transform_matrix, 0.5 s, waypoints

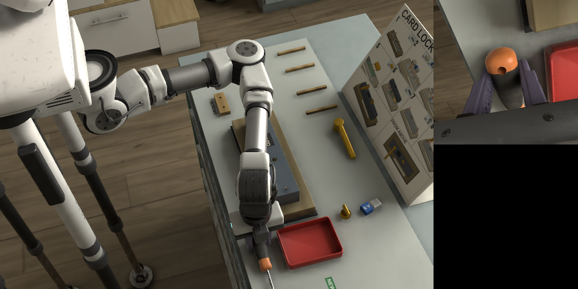R 513 -292 880, 0 0 -100, 100 -1 0, 31. Base. Camera 374 -912 2013, 8 64 -77, 97 -24 -10
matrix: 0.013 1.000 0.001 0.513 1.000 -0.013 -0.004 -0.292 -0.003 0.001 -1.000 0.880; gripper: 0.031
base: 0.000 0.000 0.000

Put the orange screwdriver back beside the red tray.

matrix: 0.013 1.000 0.001 0.513 1.000 -0.013 0.005 -0.292 0.005 0.001 -1.000 0.880; gripper: 0.050
